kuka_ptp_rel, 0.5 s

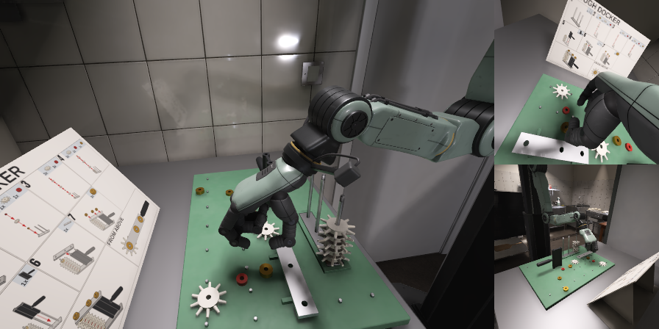R joints -18 10 98 -8 -72 25, 620 179 97, -1 13 -99, 100 -8 -2, 17, tips 22 31 129, 23 82 131, 8 52 89, -13 49 79. Torso joints 816. Base. Camera 631 481 422, 2 -89 -46, -100 0 -4

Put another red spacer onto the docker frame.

PTP_REL {A1 -3.52, A2 4.80, A3 -16.26, A4 -12.08, A5 6.77, A6 19.95}
GRIP(17.5)
